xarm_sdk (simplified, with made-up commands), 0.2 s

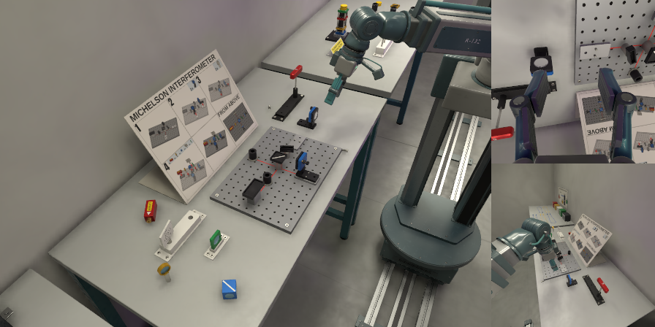R 377 -424 172, 17 -23 -96, 98 4 17, 55. Base. Camera 1317 -129 800, -61 -41 -68, -51 86 -6
arm.set_servo_cartesian([376.5, -424.1, 172.2, 170.0, 13.4, 90.1])
arm.set_gripper_position(491)
base.move(0.0, 0.0, 0.0)

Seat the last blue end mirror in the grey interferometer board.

arm.set_servo_cartesian([360.1, -447.3, 153.2, 174.1, 14.9, 89.1])
arm.set_gripper_position(544)
